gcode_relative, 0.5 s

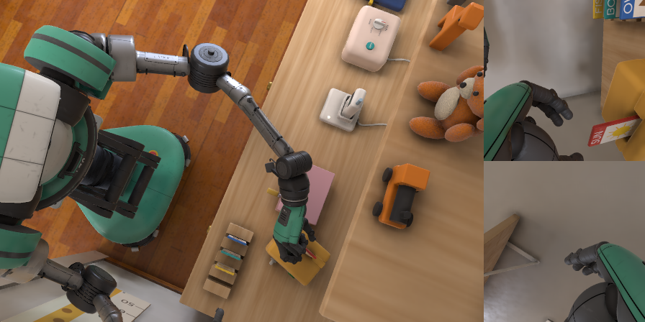R 641 -164 384, 27 96 10, 96 -27 3, 96, tips 15 -12 123, 21 106 124, 4 106 125, -13 107 122, -28 104 102. L 717 29 199, 75 -29 -59, 33 94 -4, 42, tips 15 -19 125, 24 -76 126, 7 -75 125, -10 -40 66, -21 -39 59. Camera 559 28 1089, -7 15 -99, 92 39 0

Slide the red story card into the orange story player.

T2 G91 G1 X-77.6 Y24.5 Z41.4 A0.0 B0.0 C0.0 S58.1
T2 M100 (thumb) 0.0 1.3 0.1
T2 M100 (index) 0.0 -1.1 0.0
T2 M100 (middle) 0.0 -1.5 0.0
